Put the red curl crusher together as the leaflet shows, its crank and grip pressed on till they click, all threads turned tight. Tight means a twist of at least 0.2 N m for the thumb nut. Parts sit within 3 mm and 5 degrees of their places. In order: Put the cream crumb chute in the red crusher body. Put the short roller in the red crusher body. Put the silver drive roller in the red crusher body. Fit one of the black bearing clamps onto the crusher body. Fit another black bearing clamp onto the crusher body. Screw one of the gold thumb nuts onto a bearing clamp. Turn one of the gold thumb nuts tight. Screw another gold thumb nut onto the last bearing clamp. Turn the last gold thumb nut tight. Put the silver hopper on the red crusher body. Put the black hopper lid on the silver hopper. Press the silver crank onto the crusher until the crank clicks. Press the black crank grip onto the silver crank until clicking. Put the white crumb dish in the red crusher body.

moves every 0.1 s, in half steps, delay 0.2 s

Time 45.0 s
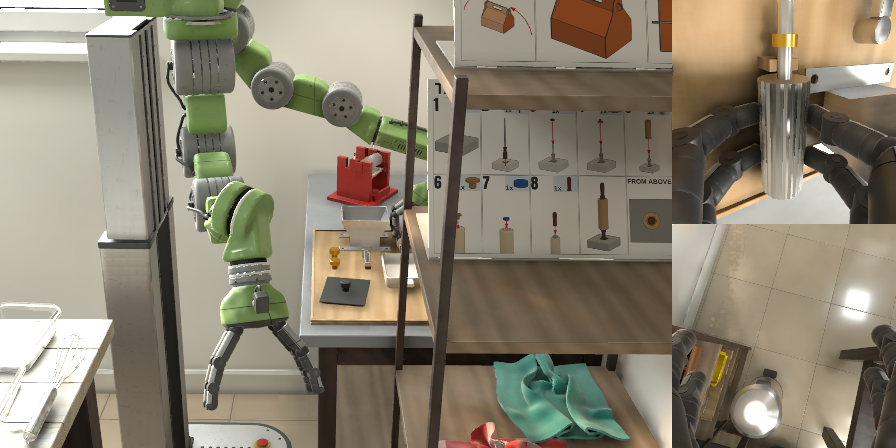C524 R476668478513587452404499472126t518426647i518574647m482574647r482426647e449638579 L550710712452588500412452500028t518521645i518477646m482477646r482522645e506628717

L499388524485510475500
L498386531485510472500t500466481m500550466r500454471
L496388538484510473500
L495392548483512472500
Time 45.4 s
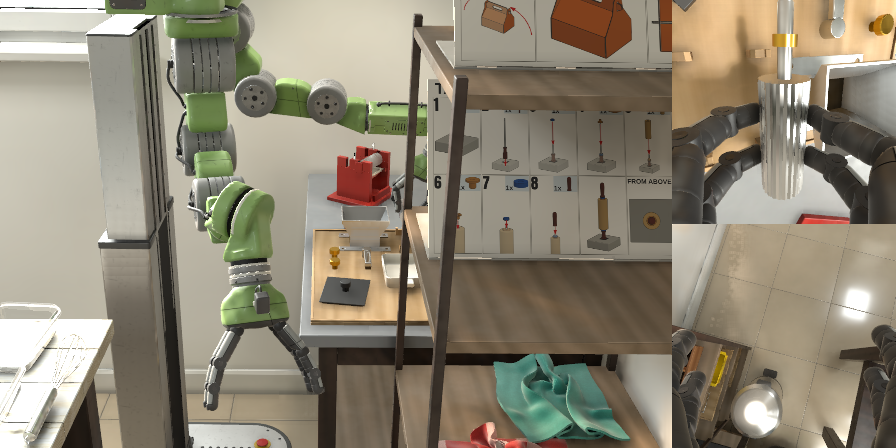C524 R476668478513587452404499472126t518426647i518574647m482574647r482426647e449639579 L551691715465594495406466508028t518521645i518477646m482477646r482522645e494626720

L493408568485512472500
L489426586485512472500
L485450602488512472500t500465481i500550466m500551465r500453470
L481470612488510469500
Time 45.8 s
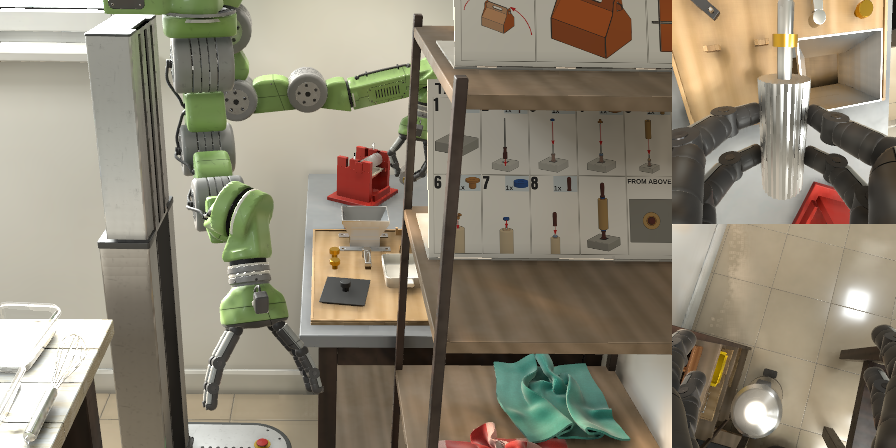C524 R476669478513587452404499472126t518426647i518574647m482574647r482426647e449639579 L550671726485598486402487518028t518521645i518477646m482477646r482522645e483621727

L476488614490510470500
L472496615491512469500
L466498612492512468500
L459498611492510468500
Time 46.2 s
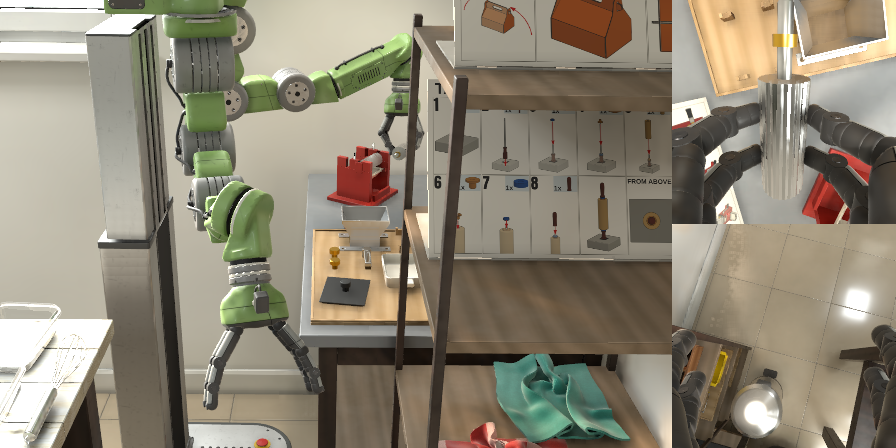C524 R476668478513587452404499472126t518426647i518574647m482574647r482426647e449638579 L547666748504597478404510526028t518521645i518477646m482478646r482522645e474627736

L454498608494510469500
L449500607495510468500
L446502604497510466500
L442504603497510466500
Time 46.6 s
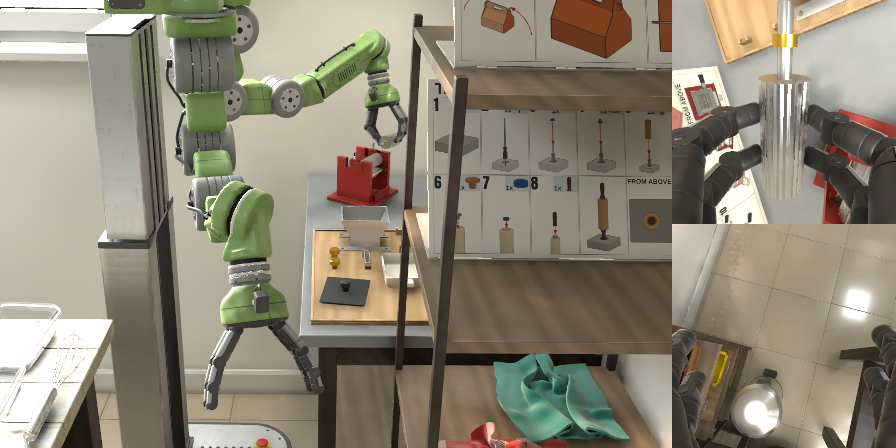C524 R476668478513587452404499472126t518426647i518574647m482574647r482426647e449638579 L540666770524593471411533532028t518521645i518477646m482478646r482522645e467632744

L441514599498508467500
L441528593498508467500
L447544577500508469500
L457554556500506472500
